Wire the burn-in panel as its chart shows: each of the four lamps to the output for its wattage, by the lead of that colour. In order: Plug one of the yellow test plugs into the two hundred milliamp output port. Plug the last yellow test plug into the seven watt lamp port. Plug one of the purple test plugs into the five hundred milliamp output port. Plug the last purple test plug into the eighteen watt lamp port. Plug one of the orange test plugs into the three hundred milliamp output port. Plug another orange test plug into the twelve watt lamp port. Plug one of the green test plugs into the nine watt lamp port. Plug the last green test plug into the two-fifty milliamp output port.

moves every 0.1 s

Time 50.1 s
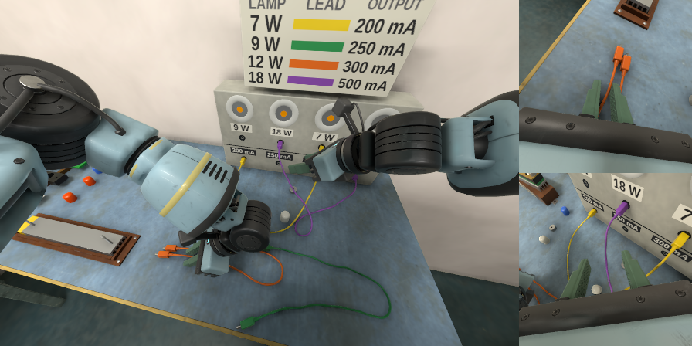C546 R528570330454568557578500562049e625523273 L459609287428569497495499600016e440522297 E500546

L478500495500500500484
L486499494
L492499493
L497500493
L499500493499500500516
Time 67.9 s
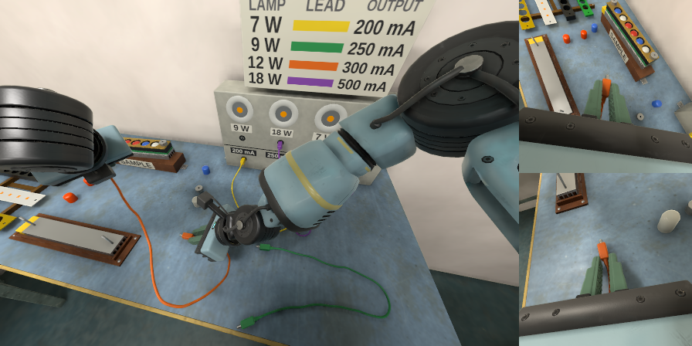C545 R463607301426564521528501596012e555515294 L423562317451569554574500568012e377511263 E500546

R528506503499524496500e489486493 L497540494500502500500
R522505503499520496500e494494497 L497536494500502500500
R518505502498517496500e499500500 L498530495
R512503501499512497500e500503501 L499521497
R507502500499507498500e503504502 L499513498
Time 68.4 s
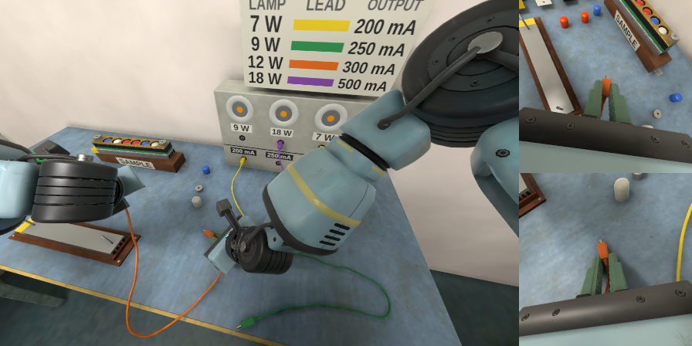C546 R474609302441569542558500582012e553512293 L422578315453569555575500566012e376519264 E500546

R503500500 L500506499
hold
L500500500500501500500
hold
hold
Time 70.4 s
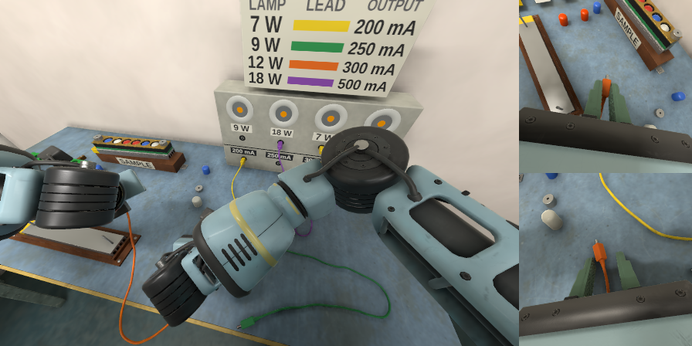C546 R476610306503570572600500496033e539541294 L421581314453569555576500565012e376520264 E500546

hold
R500498503
R500497507
R499497509
R499498509
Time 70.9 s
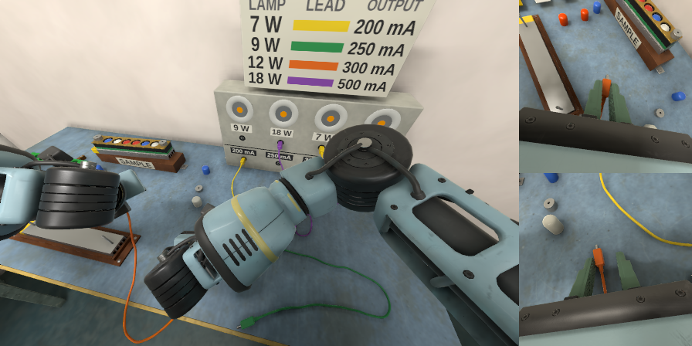C546 R476609308503570572600500496033e540540295 L421581314453569555576500565012e375520264 E500546

R500499506
hold
hold
hold
R499502500500500500496
R497504500500500500494
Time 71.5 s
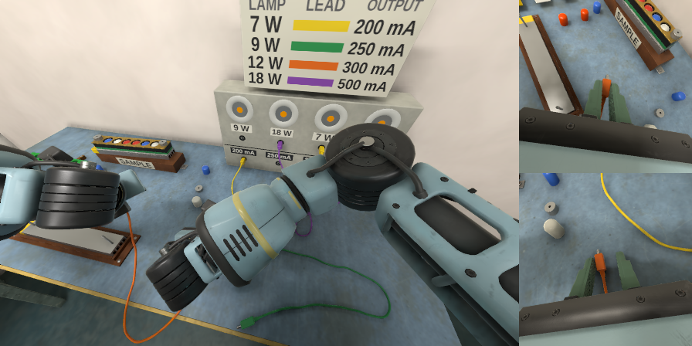C546 R476609310503570572600500496030e540540295 L421581314453569555576500565012e375520264 E500546

R497504500
R498503500
hold
hold
R499502500500500500473
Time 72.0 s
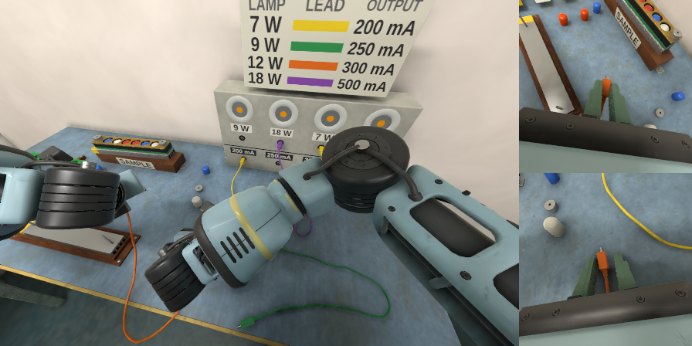C545 R475610310503569572600500496027e539541294 L421581314453569555576500565012e375520265 E500546

hold
hold
hold
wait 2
R499496500 L502497503
R500489501 L505493506
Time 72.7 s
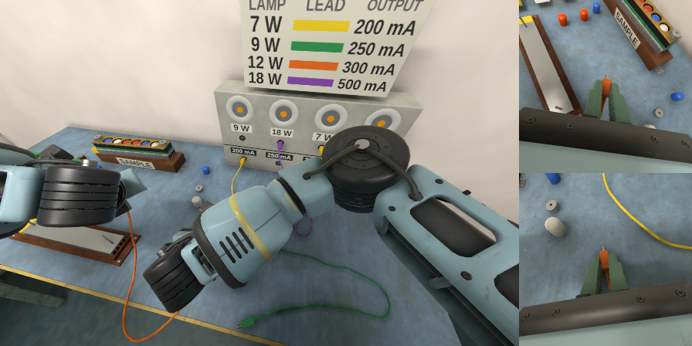C546 R475609309503569572600500496012e539541294 L422580315453569555576500565012e376520265 E500546

R503476502 L510487510
R508465503 L515481514500501500500
R516455506 L519475519500504500500
R523451510e531465505 L521473521500506500500
R531451513500499500500 L522472521500507500500
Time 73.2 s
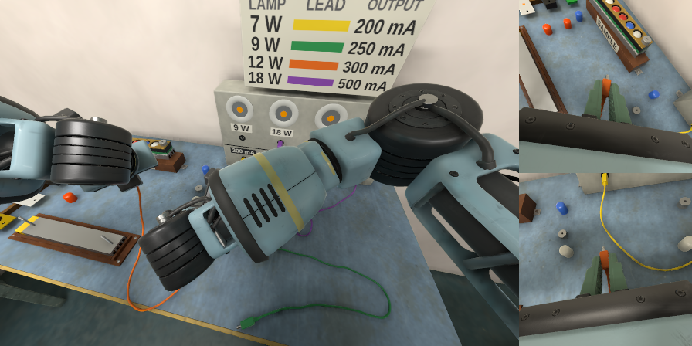C546 R482587313503570572600500496012e549528296 L431568324457569558580500560012e382514269 E500546

R537453515 L521472521500508500500
R541454517 L521473521500509500500
R541454517 L520474521500510500500e511486503
R541454517 L520473520500510500500e511485502
R541455517500499500500 L521473520500510500500
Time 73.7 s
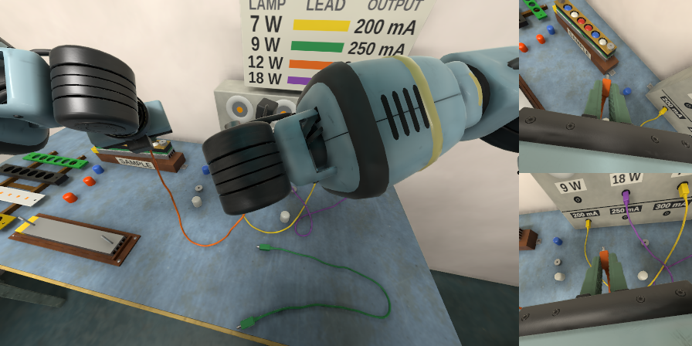C546 R504562321502570572600500497012e575513294 L442553335467569564589500546012e388506272 E500546

R541456516 L521475520501509500500
R541458516 L522476519501509500500e510502510
R540464513 L528481515501509499500
R540471510 L535489510501509498500
R540481506500502500500e535497481 L546497504501509497500
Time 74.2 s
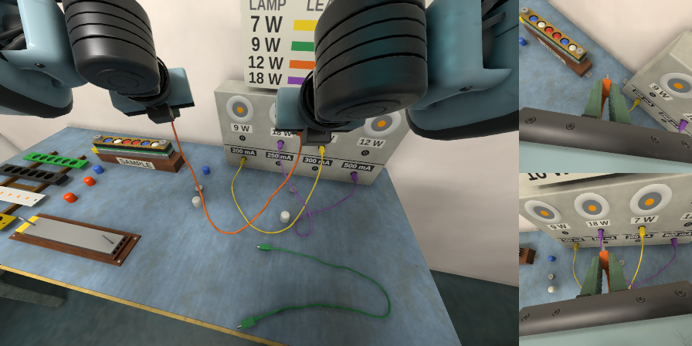C546 R526543328501570572600500498012e600507285 L458544343479569569595498530012e395505277 E500546

R539490502e534501481 L553504499501508496500
R539497499500502500500e533505481 L558509495501508495500
R539499499501503501500e533508480 L561511493501508495500
R538500498500503501500 L563512493501508495500
R538500498500503500500 L563513493501508495500
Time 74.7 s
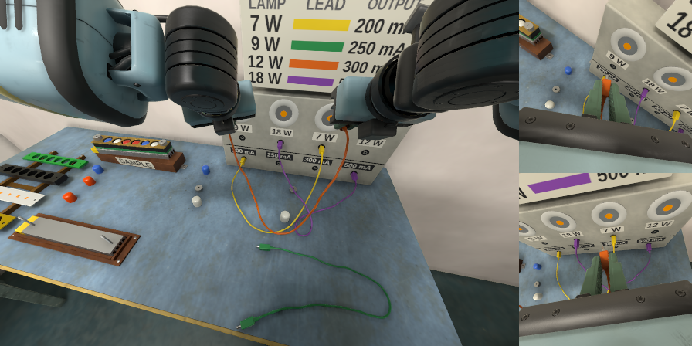C546 R546541327504570572600502493012e618509274 L490549339495569572598490516012e413505287 E500546

R538500498500503500500 L562513492501508494500e541504514
R538500497500503501500 L562513492501508494500
R539500497500503501500 L562512492501508495500
R539500498500503501500 L562512492501508495500
R538500498e523511471 L562513493500508495500
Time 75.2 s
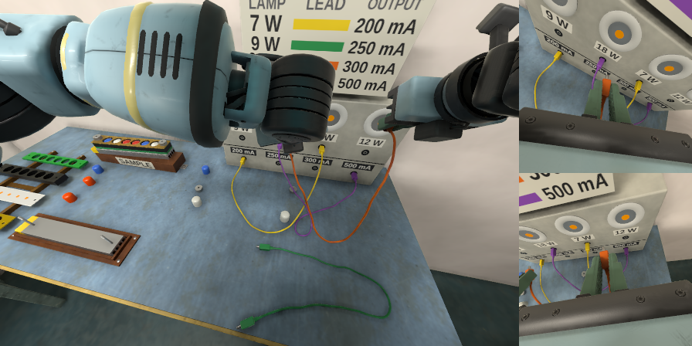C546 R567541326506570571599503488012e633516261 L523556335512568573598480502012e437509293 E500546

R537500498500502500500 L561513493500508494500
R538500498500503500500 L561513492500508494500
R536502499500503501500 L559515493500508495500e542515499
R530509502500503501500 L550519498500507496500e535516498
R521518506 L537526503500507496500e524520500
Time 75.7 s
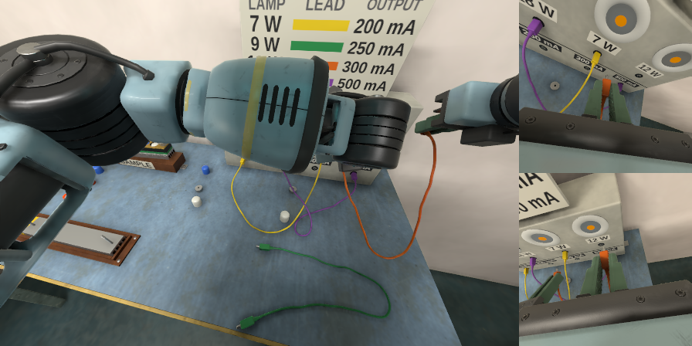C545 R585544326509570571599504484012e642524247 L553565332528566569595471489012e459517294 E500546

R509531512500502500500 L519537510500506496500e511526504
R499541517501502501500 L504546517500504497500e500528507
R490549521 L492552522500503498500
R486553523500501500500 L486554523500503498500
R486549521500501500500e490509524 L485550521
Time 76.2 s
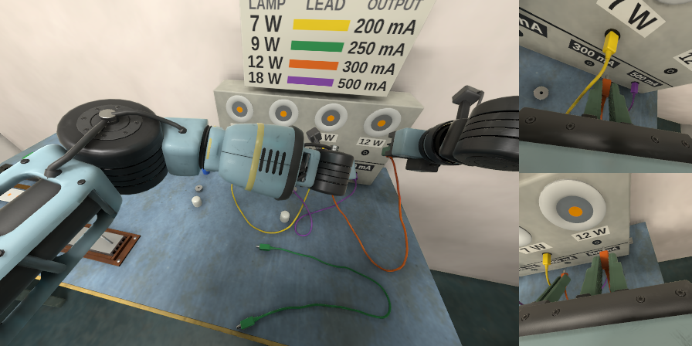C546 R583568336510570571598505481012e641530252 L553590341536565567593467482012e459533297 E500546

R488540516500501501500 L487540517500501499500
R492526510 L492527511500501499500
R496517506 L495517507
R498507503 L497507503500501500500
L499502501
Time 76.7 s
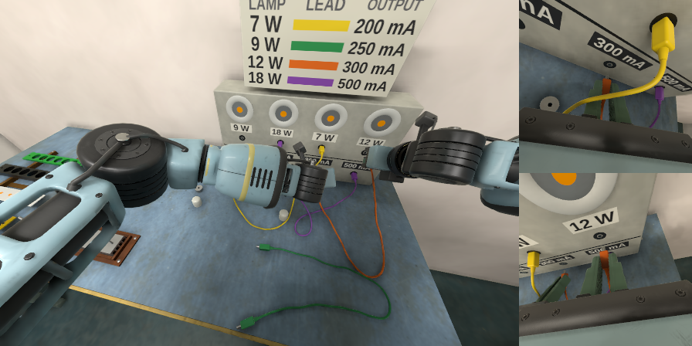C546 R580579340510570571598506480012e638534259 L550601346538565566592466481012e456541298 E500546

L500500500
R500500500
hold
R500500502 L500500501
R500499503 L500499503
R501498505500501500500 L501499505
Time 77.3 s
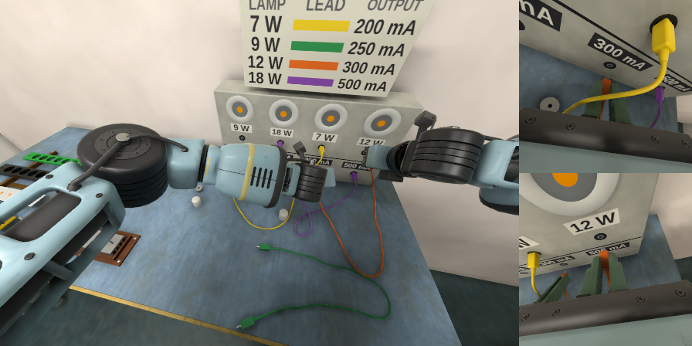C546 R580579341510570571598506480012e638534259 L550601347538565566592466481012e456541298 E500546

R501498508501501500500 L501498507
R501499510 L501499509
R502500511 L501499511501500500500
R503500512501500499500 L501500512
R503500512502500499500 L501500513502499500500
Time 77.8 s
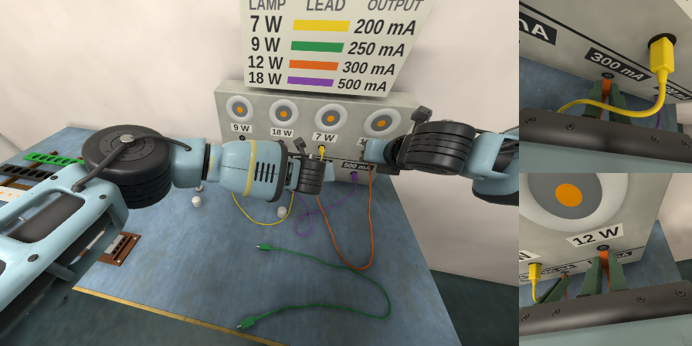C545 R580578346511569572598505480012e636534261 L551600351538565566592466481012e458542298 E500546

R504500513 L500500516
R505500514502501500500 L499501517502499500500
R505500512 L499501517
R505501513 L498501516
R505501513503500499500
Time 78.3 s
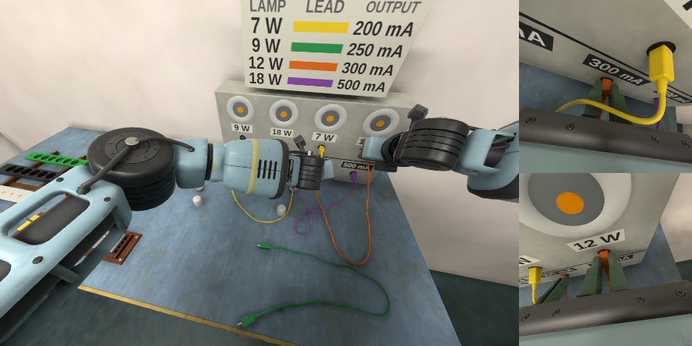C545 R581578349511569571598506480012e636534264 L551600354538564566592466480012e459543298 E500546

L498501516503498500500
hold
hold
R504500509502501500500 L499501510502499500500
R502500504501500500500 L499500504501499500500
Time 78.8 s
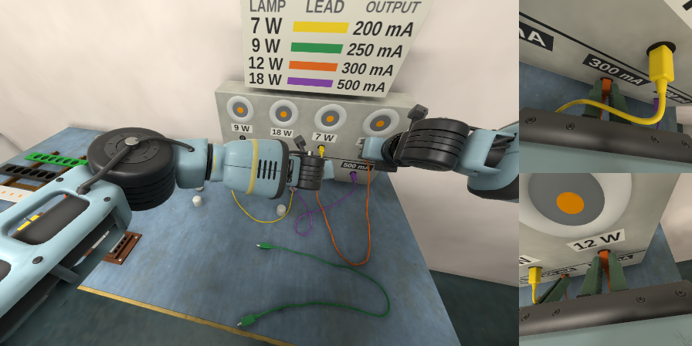C545 R581578348511569571598506480012e636534263 L551600353538564566592466480012e459543298 E500546

R501500501 L500500501500499500500
R500500500500500500500 L500500499
R500500500 L500500499500500500500
hold
hold
hold
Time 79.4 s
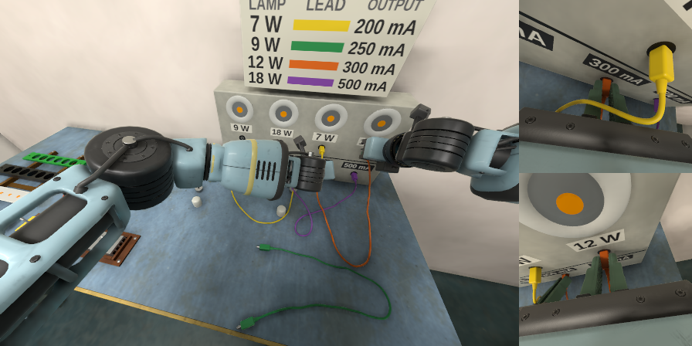C546 R581578347510569571598506480012e636534261 L551600352538564567592466481012e458542297 E500546

R500500499
hold
hold
R500500498500500500510 L500500498499500500510
hold
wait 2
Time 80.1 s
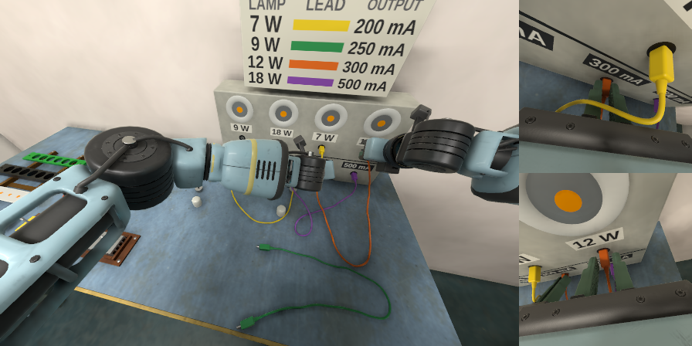C546 R581578347510569571598506480022e636534261 L551600352538564566592465481012e458542297 E500546

hold
hold
hold
hold
R499499499 L500499498
R499498498 L499497493
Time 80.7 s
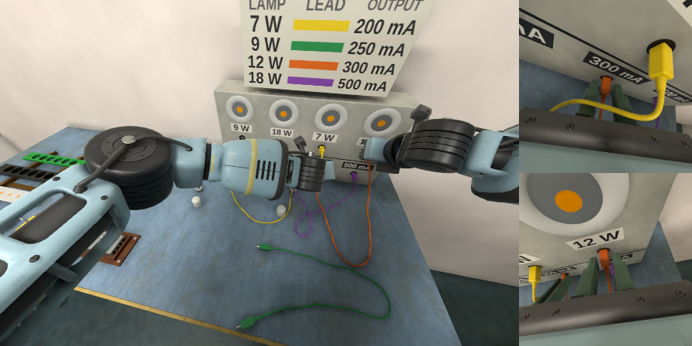C546 R581578346510569571598506480022e636534261 L551600351538565566592465481022e458542297 E500546

R499495494500500500503 L498493483500500500503e494489501
R498491490 L497489473
R497488486 L496485462500500500506
R497486483 L495482453
R496485481500500499505e503491494 L492480449499497501503e494492501
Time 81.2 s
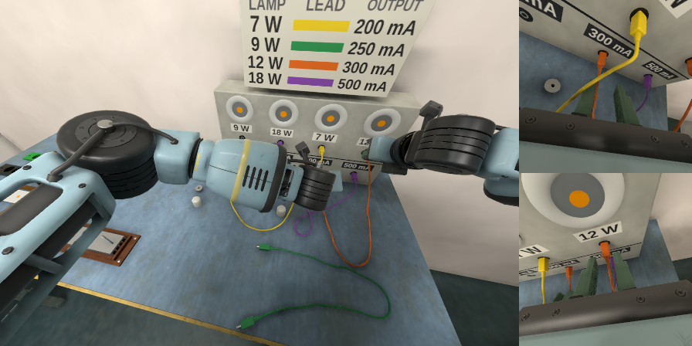C546 R579573341510569571598506480025e638532259 L549594335538565566592465481028e453536298 E500546

R494485482500499499500 L487482451497493502500e500484499
R490488485500497500503 L480486456494487503503e504481498
R485491489500494500500 L472489463491480504500e508484497
R480496493500491499500 L466494468487474505500
R474497497500487499500 L461496471484470504500
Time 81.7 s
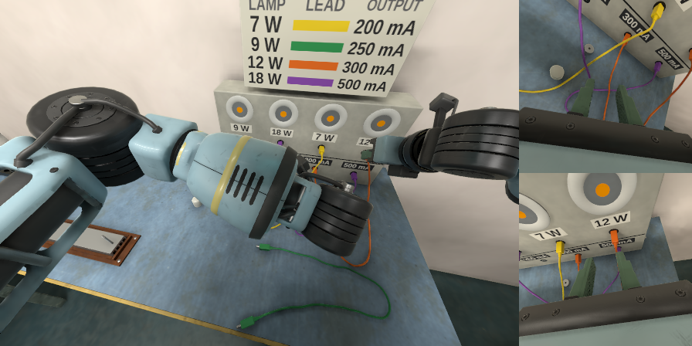C545 R573567334505569572599505488033e638529258 L536587313516575565595470511034e454529297 E500546

R471500499500485499504 L458498472483468502505
R471501500500485499500 L458497473483467500500e491496501
R471501500500485499503 L460497471485465499500
R470501500501485500500 L464498469488464499500
R470501499501485500500 L469502465491463501505
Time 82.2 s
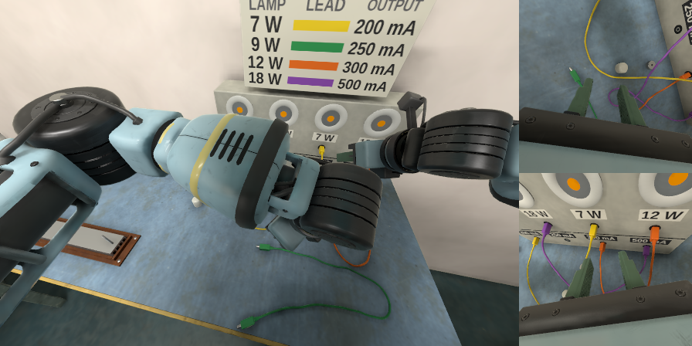C545 R557567333486569571599503516040e635529262 L515585298483590541569481570039e450530298 E500546

R471501498501485499500 L475505462494462505500
R470500498501484499505 L480508457496460509500
R471501497501484500500 L483510455497460513500
R471501496501485500500e492497509 L485512454496462514504
R471501496501485500500e492496509 L486515454494463513500
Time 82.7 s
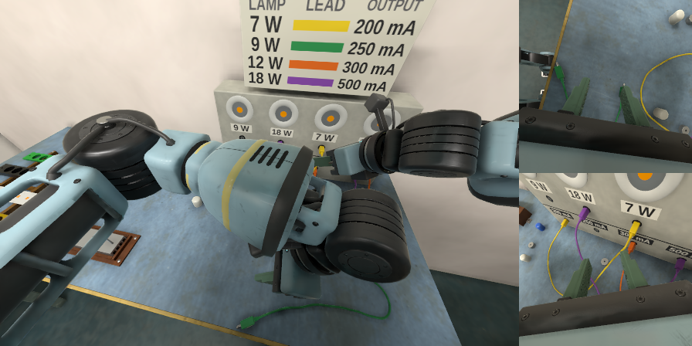C546 R541568332468568566590501543045e631528268 L504589276449585511508493599048e459536297 E500546

R473501496501485500504 L487517457494468510500e512465494
R477501497501487500500e497497505 L489518463494475506500e511446492
R483499497502491500500e494502507 L493514474497482503500
R489502498501494500500e495503505 L495514481497489501500
R493499500e497501503 L497507491499495499500
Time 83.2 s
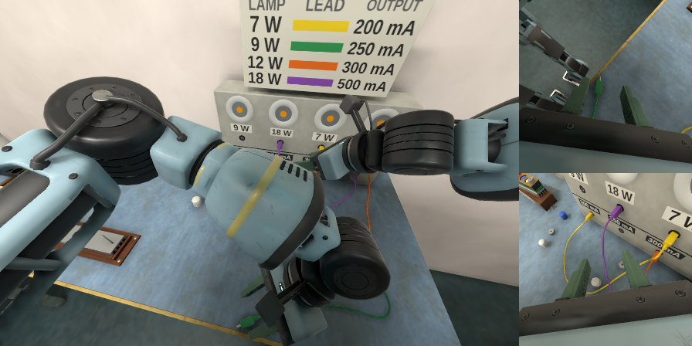C545 R530568330455566560580500560049e627527272 L498597259441579481468499595048e463527295 E500546

R497501500500499500500 L499504497499498499500
hold
hold
hold
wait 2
R501499501
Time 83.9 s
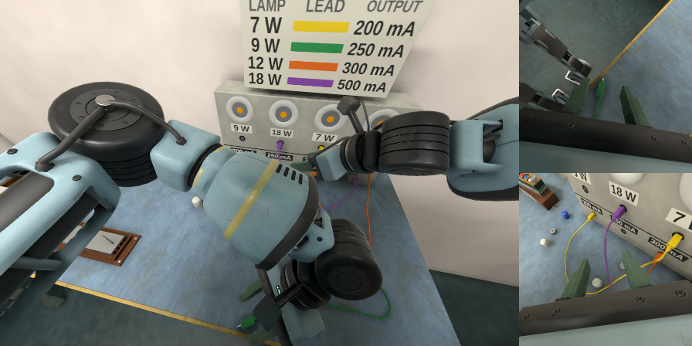C546 R530569330454566559579500561049e627528272 L498599258442579479466500594048e462527295 E500546

hold
hold
hold
L500502499500500500479
L500505499
L499510498500501500500
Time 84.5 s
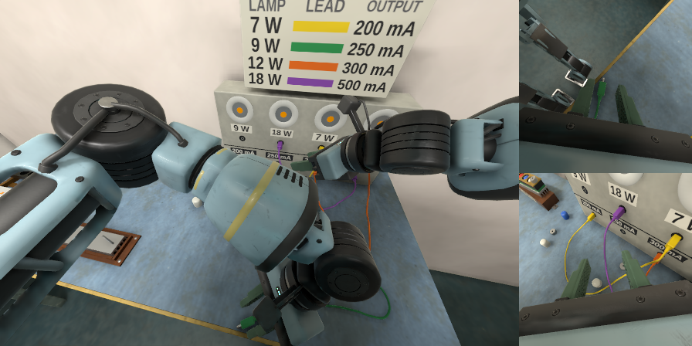C546 R530569331454566559579500561049e627528272 L498600258442579479467500594027e462528295 E500546

L499515498
L499518498
L499519499
L499518499
L500514500
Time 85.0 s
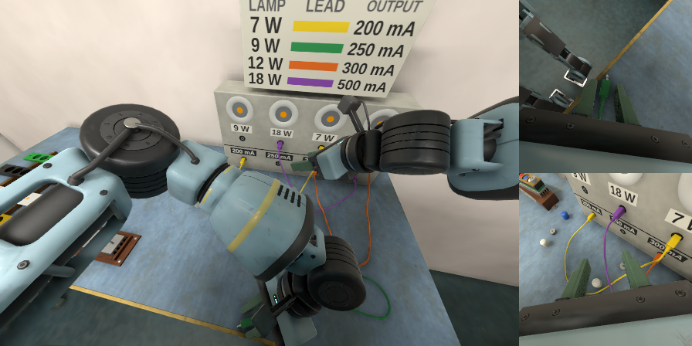C546 R530569331454566559579500561049e627528272 L498609257442579480467500595027e464534296 E500546

L500510500
L500506500
hold
L500504500500501500473
hold
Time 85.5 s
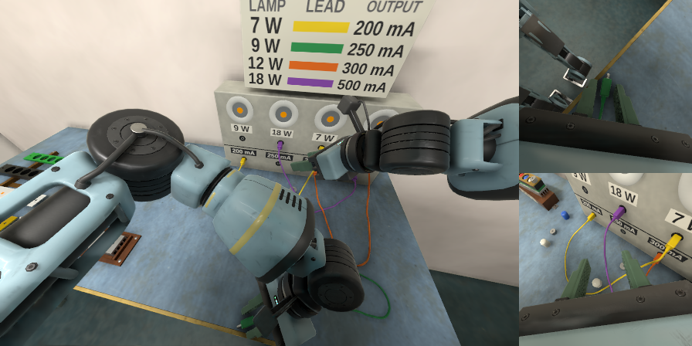C545 R530569331454566559579500561049e627528272 L498611257441578480468500595019e465535296 E500546

L500504500500500499500
hold
hold
hold
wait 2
R497503496500497500500 L499499499
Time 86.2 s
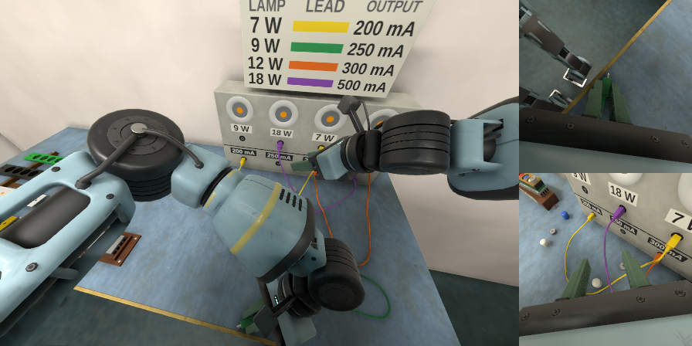C545 R530569331454566559579500561049e627528272 L498611257441578480468500595012e465535296 E500546

R494508491500493500505 L499493500
R489515482500487500500 L499482501500501499500
R483522473500481500505 L498471504500503500500
R478529464499475500500 L495461509500507501500
R474534458499470500504 L492453515500511501500e490466497
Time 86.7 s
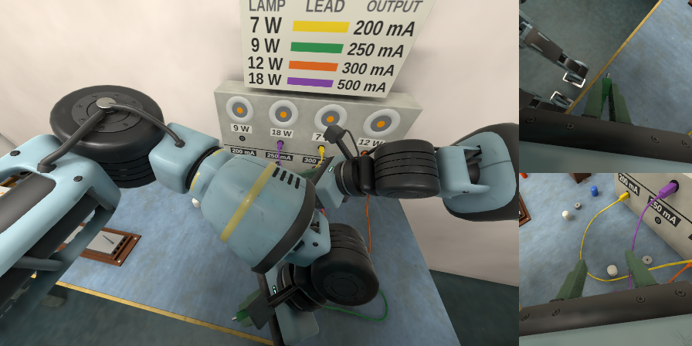C545 R521580317438567540554500584063e628532271 L496597260441579484475500597012e462528296 E500546

R472536455500469500500e493509508 L489448521500516500500e488451492
R472535455500471500503 L487448524500519500500e488440485
R476530461500477500500 L487454523500518501500e486449485
R481527469500483500500e485504514 L489463520500516501500e485470490
R487519479500489500500e488500511 L492474515500511501500e487484495
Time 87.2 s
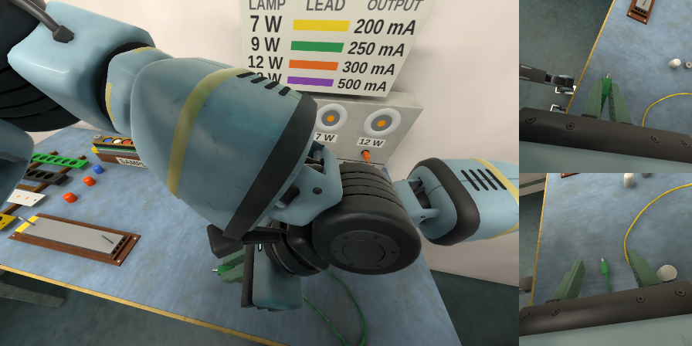C545 R509595298427567512516500599066e622536278 L491574271439579502503500600012e454504290 E500546

R493511488500494500500 L495485509500506500500
R497506494 L498493504500503500500
hold
hold
hold
R500502501500501500465
